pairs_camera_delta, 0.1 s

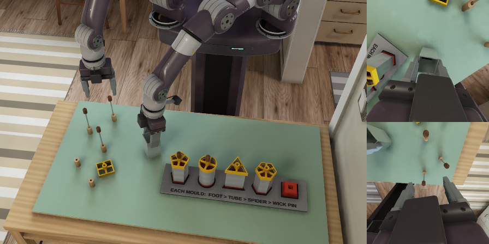R -271 -101 1369, 0 65 76, -99 9 -7, 76. L -106 52 1370, -11 68 72, -42 -69 59, 44. Base. Camera 2018, 0 -65 -76

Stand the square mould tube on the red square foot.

R: position x=+0 y=+0 z=+0 | L: position x=+0 y=-1 z=-1 rotation rx=+0.0 ry=+0.2 rz=-0.1 grip=-10 | base forward=+0 left=+0 turn_left=+0.0
